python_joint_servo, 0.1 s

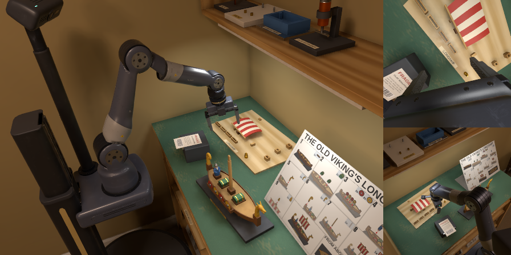R joints -5 33 84 -2 55 -67, 550 41 125, 15 -1 -99, 95 -29 14, 110. Torso joints 499. Base. Camera 97 -1007 891, 23 80 -56, 93 -35 -12
arm.servo_j([-0.093, 0.575, 1.468, -0.028, 0.952, -1.171])
arm.gripper.move(0.110)
torso.move(0.499)
base.move(0.000, 0.000, 0.000)

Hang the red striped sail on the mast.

arm.servo_j([-0.175, 0.721, 1.247, -0.110, 1.102, -1.159])
